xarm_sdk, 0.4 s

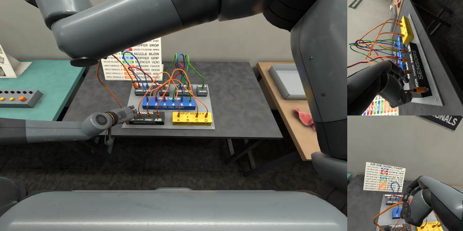R 530 209 450, 16 31 -94, 90 -43 1, 0, tips 17 37 108, 24 51 109, 6 45 63, -14 42 56. L 509 245 100, 53 28 -80, -46 89 0, 25, tips 16 -26 123, 25 -67 124, 6 -67 124, -14 -67 121. Base. Head 0 57. Camera 120 0 714, 54 0 -84, 0 -100 0
right.set_servo_cartesian([530.3, 208.6, 449.6, 179.3, -20.3, 64.8])
right.set_gripper_position(0)
right.move_thumb(17.3, 36.9, 107.6)
right.move_index(24.3, 50.9, 108.9)
right.move_middle(5.6, 45.1, 63.5)
right.move_ring(-13.5, 42.4, 56.2)
left.set_servo_cartesian([509.0, 245.4, 99.9, 179.9, 36.6, -152.5])
left.set_gripper_position(218)
left.move_thumb(16.3, -26.1, 123.1)
left.move_index(25.4, -67.4, 124.3)
left.move_middle(5.6, -67.2, 124.4)
left.move_ring(-14.4, -67.5, 120.9)
base.move(0.0, 0.0, 0.0)
head.move(0.0, 57.3)

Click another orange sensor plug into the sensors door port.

right.set_servo_cartesian([530.3, 208.6, 449.8, 179.3, -20.3, 64.8])
right.move_thumb(17.8, 43.3, 104.5)
right.move_index(23.3, 45.0, 105.1)
right.move_middle(5.6, 45.1, 63.4)
right.move_ring(-13.4, 42.5, 56.1)
left.set_servo_cartesian([508.9, 245.4, 99.9, 179.9, 36.6, -152.5])
left.move_thumb(16.3, -25.6, 122.8)
left.move_index(25.5, -68.0, 124.3)
left.move_middle(5.6, -66.9, 124.4)
left.move_ring(-14.7, -67.5, 120.9)
